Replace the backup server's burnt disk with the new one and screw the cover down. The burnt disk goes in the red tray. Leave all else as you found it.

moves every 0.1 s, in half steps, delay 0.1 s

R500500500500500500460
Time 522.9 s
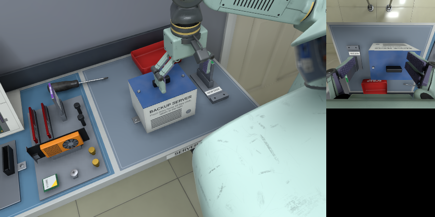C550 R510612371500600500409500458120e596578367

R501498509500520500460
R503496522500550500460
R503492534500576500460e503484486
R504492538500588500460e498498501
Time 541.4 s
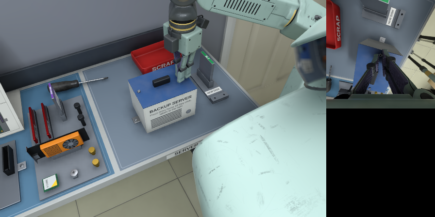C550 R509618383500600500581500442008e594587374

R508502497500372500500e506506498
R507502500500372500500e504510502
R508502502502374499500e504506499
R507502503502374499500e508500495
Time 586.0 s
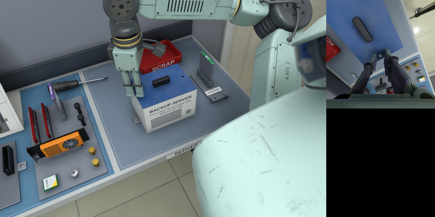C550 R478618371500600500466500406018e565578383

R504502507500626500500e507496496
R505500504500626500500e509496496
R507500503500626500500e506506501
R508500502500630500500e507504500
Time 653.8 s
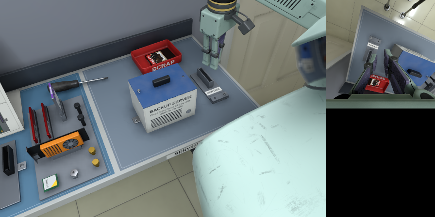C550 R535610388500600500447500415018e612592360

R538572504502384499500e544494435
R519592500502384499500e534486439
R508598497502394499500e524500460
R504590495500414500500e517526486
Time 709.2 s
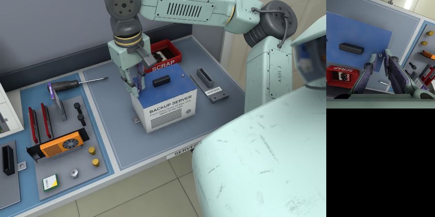C550 R478618371500600500441500420018e562586388

R498500494500372500500e496500501
R500500493500372500500e500498500
R503500493500374500500e503496498
R503500493500372500500e502500499
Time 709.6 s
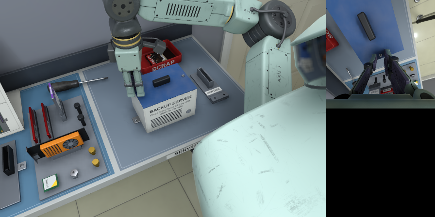C550 R478618370500600500537500407018e561587388

R504500495500374500500e505496497
R504500495500372500500e504500499
R505500497500374500500e502508503
R506500498500372500500e504506502
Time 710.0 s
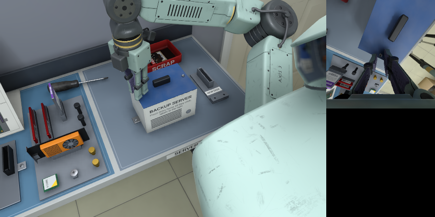C550 R478618369500600500592500460018e562587388

R507500500500372500500e507502500
R508500502500372500500e509496496
R507500503500374500500e506506501
R505502504500372500500e506506501
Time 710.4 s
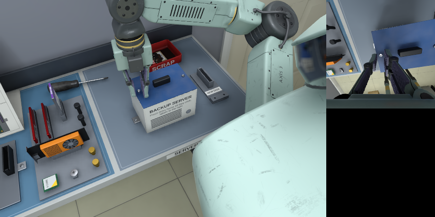C550 R480618369500600500583500556018e563587388

R503502505500370500500e503504501
R504502507500374500500e498512504
R503502508500380500500e488536515
R502502506500422500500e485534514
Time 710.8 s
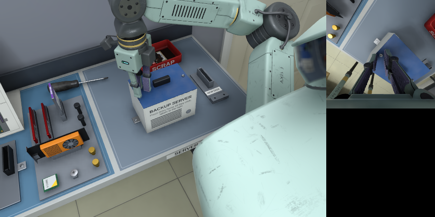C550 R481618370500600500518500598018e562591389

R499502503500470500500
hold
R499502498500500500500
R499502498500504500491
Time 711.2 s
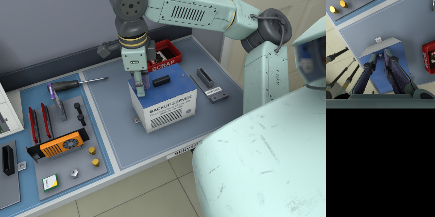C550 R481618370500600500495500600018e561593390

R499502498500520500491
R499502498500540500483e511478491
R498500497500564500500
R498500494500584500500e519454478
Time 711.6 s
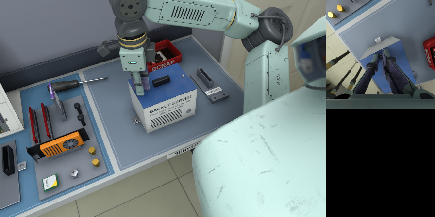C550 R481618370500600500520500598009e563589388

R497500495500606500500e524442470
R496500493500618500500e522434464
R494500494500624500500e512454475
R492500496500626500500e505472485
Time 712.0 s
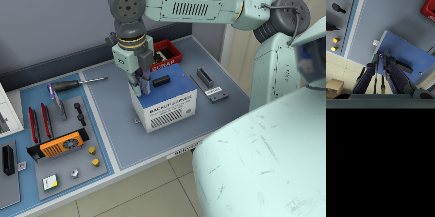C550 R480618369500600500584500555008e567578382

R493500497500628500500e497488495
R492500498500628500500e492506505
R493500500500628500500e491510508
R491500501501630502500e493506504
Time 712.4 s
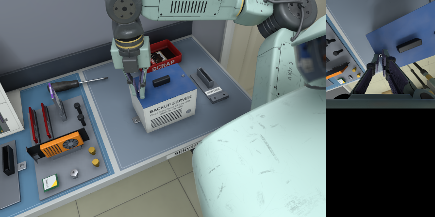C550 R479618369501600500598499478008e565577382

R492500503501626502500e496506505
R493500504501626502500e494508506
R496500505500626500500e497500502
R496500505500628500500e498500501
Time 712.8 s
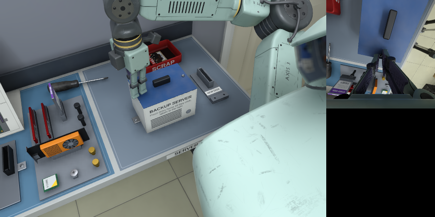C550 R478618370500600500533500406008e564578383

R499500506500626500500e499506503
R499500506500626500500e499506503
R502500506500630500500e505496497
R503500505500630500500e508496497
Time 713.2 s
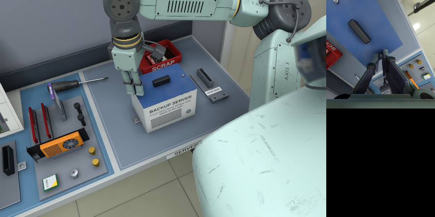C550 R478618371500600500447500415008e565578383

R503500505500626500500e506504501
R505500504500628500500e504508502
R506500501500628500500e509498496
R506500501500628500500e510494493
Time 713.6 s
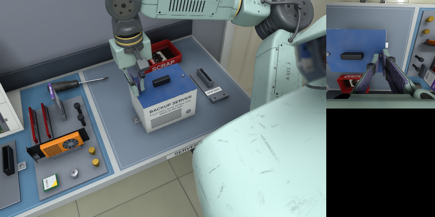C550 R479618372500600500401500488008e566578383

R506500498500628500500e508496497
R505500497500628500500e510484489
R505500497500628500500e510480486
R504500495500618500500e510476482
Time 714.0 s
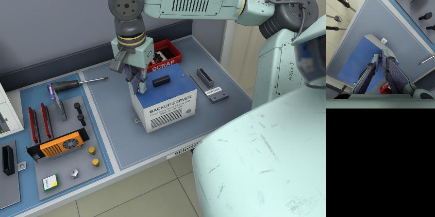C550 R480618372500600500422500562008e568575380

R502500496500578500500
R501500497500530500500
R500500500500506500500
hold
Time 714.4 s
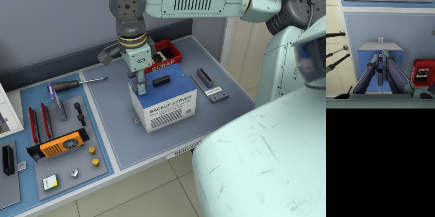C550 R480618371500600500457500590008e569572378

R500498500500496500510
R498498501500480500500
R498498501500460500500
R498500504500436500500
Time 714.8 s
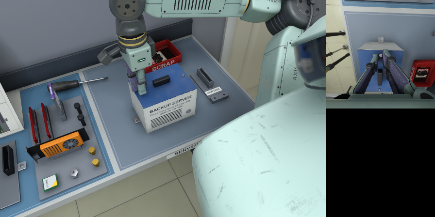C550 R480618371500600500449500586017e568575380

R498500504500416500500
R495500503500396500500
R492500503500384500500e470554531
R492500503500374500500e480530518
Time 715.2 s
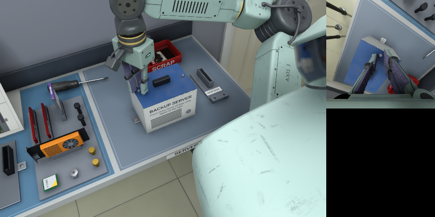C550 R480618372500600500408500540018e564586387

R493500500500372500500e489506505
R494500499502374499500e491502504
R495500496502374499500e489502502
R495500496500372500500e494496499
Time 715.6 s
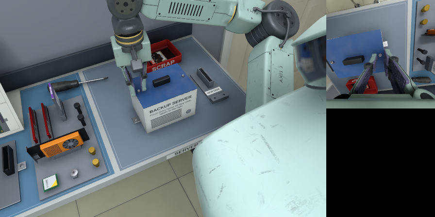C550 R478618372500600500417500444018e562587388

R496500493500372500500e499490496
R496500493500374500500e497496499
R498502494500370500500e496500501
R500500493500374500500e500498500
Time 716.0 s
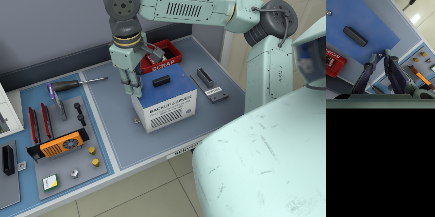C550 R477618370500600500493500400018e561586388

R503500493500374500500e500500500
R503500493500372500500e501504502
R504500495500374500500e503502501
R504500495500372500500e503502501
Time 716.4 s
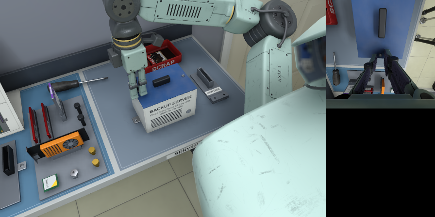C550 R478618369500600500566500425018e561586388

R505500497500374500500e502508503
R506500498500372500500e506506501
R507500500500372500500e509496496
R508500502500372500500e508498497
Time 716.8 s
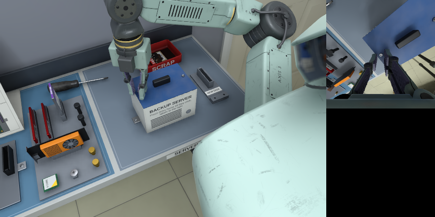C550 R479618369500600500600500504018e562587388

R507500503500374500500e504508502
R505500504500374500500e504508502
R503502505500372500500e504502499
R504502507500372500500e499514506
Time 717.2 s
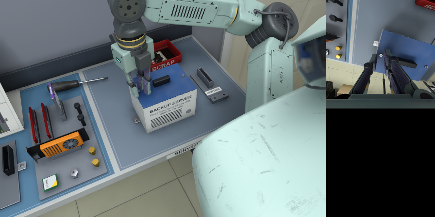C550 R480618369500600500550500587018e563588388

R503502508500380500500e485534514
R501502504500420500500
R498502501500468500500
hold
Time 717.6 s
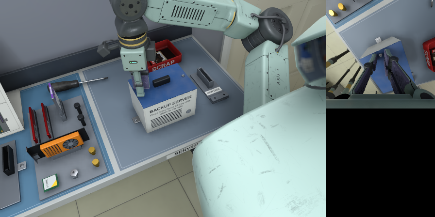C550 R481618370500600500495500600018e561593390

hold
R500502500500520500482e514474488
R500502500500542500500
R501502497500566500500e522456479
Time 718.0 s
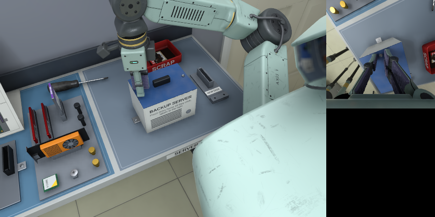C550 R481618370500600500508500600014e563589388

R499500496500584500500
R498500494500606500500e522440469
R497500495500618500500
R495500496500626500500e510456475
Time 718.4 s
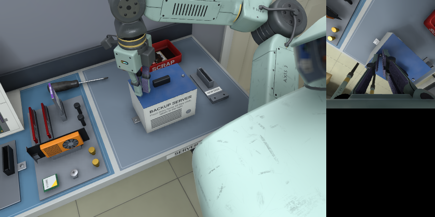C550 R480618369500600500562500579008e567578383

R495500496500626500500e499484491
R493500497500626500500e496498501
R492500498500630500500e489510509
R493500500500628500500e491510508
